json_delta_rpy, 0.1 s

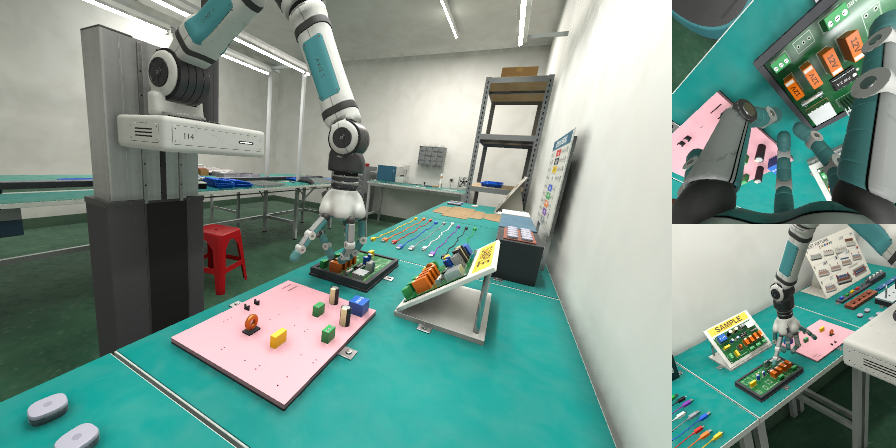R 548 49 62, 0 0 -100, 100 -2 0, 21, tips 0 -18 145, 111 -36 131, 12 15 145, -11 15 146, -111 -36 131. Base. Camera 850 -522 275, -47 86 -22, 86 50 9

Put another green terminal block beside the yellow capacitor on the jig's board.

{"arm": {"position": {"x": 6.7, "y": -20.0, "z": -0.1}, "grip": 0.15}}
